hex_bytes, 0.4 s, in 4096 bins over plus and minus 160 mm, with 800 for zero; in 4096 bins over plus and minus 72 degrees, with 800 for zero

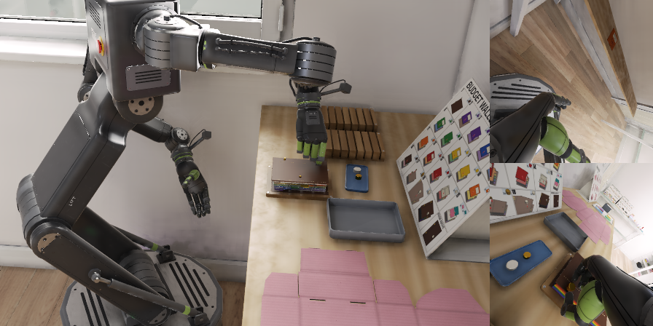R 210 789 1356, 0 100 1, 11 1 -99, 12, tips 18 28 107, 17 66 108, 6 44 74, -10 40 66, -22 39 60. L -112 1008 1491, 2 8 -100, -54 -84 -7, 96, tips 15 12 123, 21 -106 124, 4 -106 125, -13 -107 122, -28 -104 102. Base. Camera 1616, 2 51 86, 100 -3 0

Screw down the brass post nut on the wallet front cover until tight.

81281F8038037FF2DCE0A800800800800800800800800800800800800800800800800800800800800800000800800800800800800800800800800800800800800800800800800
